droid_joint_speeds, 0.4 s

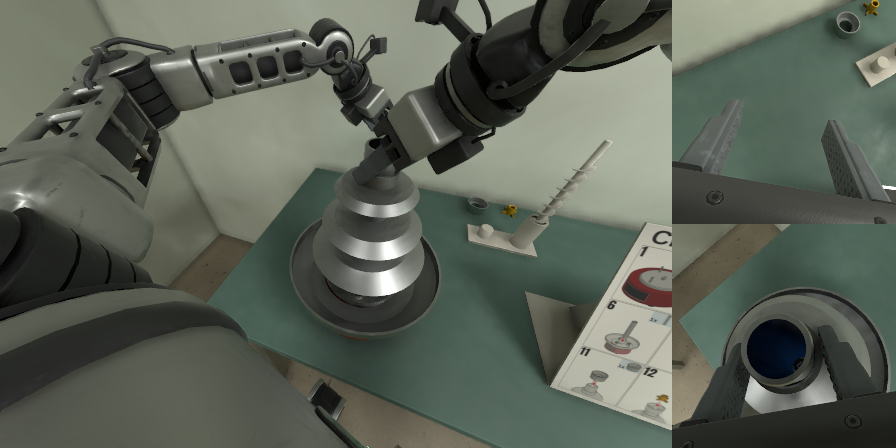R joints 113 12 -87 104 -80 55 22, 355 152 338, 15 60 -78, 97 -25 -1, 53. L joints 101 57 -92 93 -92 57 13, 590 255 282, 59 -27 -76, -42 -91 0, 64. Torso joints 339. Base. Head 35 45. Camera 106 47 494, 58 41 -71, 57 -82 0

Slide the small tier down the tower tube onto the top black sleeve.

[0.00, 0.00, 0.00, 0.00, 0.00, 0.00, 0.00, 0.43, 0.00, 0.00, 0.00, 0.00, 0.00, 0.00, 0.00, 0.42, 0.000, 0.000, 0.000, 0.000, 0.00, 0.00]
